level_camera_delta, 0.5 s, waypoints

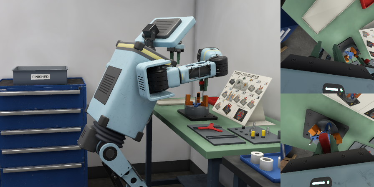R 388 319 2086, 0 100 0, 74 0 -67, 17. L 240 180 2375, 0 100 0, 78 0 -63, 38. Base. Camera 487, 0 17 99, 100 -1 0

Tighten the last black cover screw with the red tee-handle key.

R498501499500635500490 L500500500499500500500 B500500500
